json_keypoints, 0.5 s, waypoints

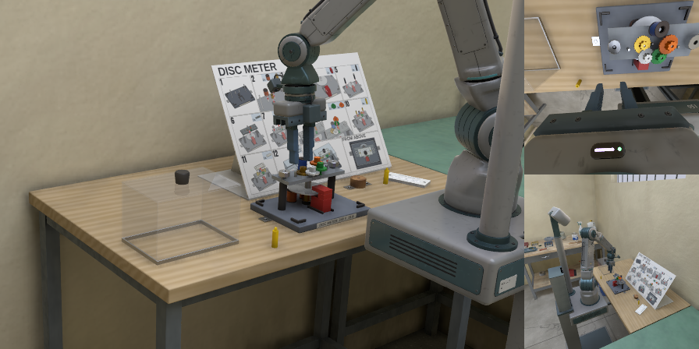R 349 238 157, -12 -1 -99, 3 -100 1, 30. Base. Camera -815 1323 631, 73 -61 -31, -63 -78 5
{"arm": {"points": [363.3, 239.9, 276.0, 348.6, 263.4, 156.5, 350.3, 213.0, 157.1]}, "base": [0.0, 0.0, 0.000]}

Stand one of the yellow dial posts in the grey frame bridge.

{"arm": {"points": [298.4, 336.1, 239.3, 291.0, 359.1, 119.1, 301.5, 310.0, 119.5]}}
